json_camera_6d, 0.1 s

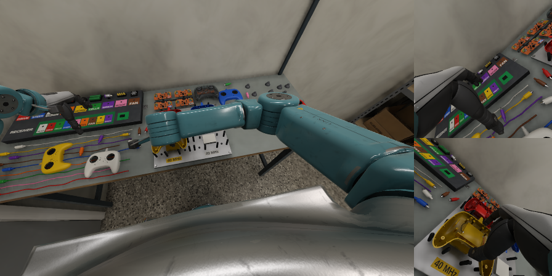R -130 -10 523, -2 50 86, -15 -86 50, 39, tips 15 10 124, 15 84 126, 6 45 62. L -439 -73 492, 0 50 87, 19 85 -49, 96, tips 15 12 123, 21 -106 124, 4 -106 125. Base. Camera 530, 0 -51 -86
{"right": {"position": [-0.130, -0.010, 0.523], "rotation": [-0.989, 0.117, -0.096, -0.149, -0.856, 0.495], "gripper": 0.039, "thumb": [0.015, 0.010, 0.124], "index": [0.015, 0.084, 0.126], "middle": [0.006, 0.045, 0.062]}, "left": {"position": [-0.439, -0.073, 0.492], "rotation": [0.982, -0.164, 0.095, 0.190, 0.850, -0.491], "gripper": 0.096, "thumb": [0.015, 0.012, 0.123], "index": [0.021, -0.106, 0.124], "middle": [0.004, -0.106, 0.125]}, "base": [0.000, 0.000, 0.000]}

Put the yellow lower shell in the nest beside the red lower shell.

{"right": {"position": [-0.131, 0.000, 0.538], "rotation": [-0.988, 0.105, -0.109, -0.146, -0.860, 0.489], "gripper": 0.024, "thumb": [0.016, 0.019, 0.124], "index": [0.016, 0.073, 0.125], "middle": [0.006, 0.045, 0.062]}, "left": {"position": [-0.439, -0.072, 0.492], "rotation": [0.982, -0.164, 0.095, 0.190, 0.850, -0.491], "gripper": 0.096, "thumb": [0.015, 0.012, 0.123], "index": [0.021, -0.106, 0.124], "middle": [0.004, -0.106, 0.125]}, "base": [0.000, 0.000, 0.000]}
